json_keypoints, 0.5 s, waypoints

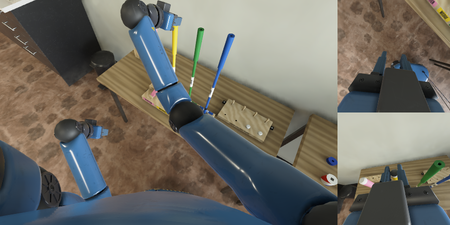R 723 55 518, 77 -45 -46, -50 -86 0, 21. L 378 350 188, 41 0 -91, 0 -100 0, 40. Base. Camera 99 8 872, 52 6 -85, 11 -99 0
{"right": {"points": [631.5, 108.3, 573.9, 733.9, 72.7, 518.4, 713.0, 36.8, 518.5]}, "left": {"points": [329.5, 349.6, 297.9, 378.5, 319.7, 188.4, 378.4, 379.7, 188.4]}, "base": [0.0, 0.0, 0.000]}

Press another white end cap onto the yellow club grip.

{"right": {"points": [631.6, 108.4, 573.7, 738.7, 81.0, 518.1, 708.4, 28.8, 518.2]}, "left": {"points": [329.0, 349.4, 297.9, 378.2, 319.5, 188.4, 378.1, 379.6, 188.5]}}
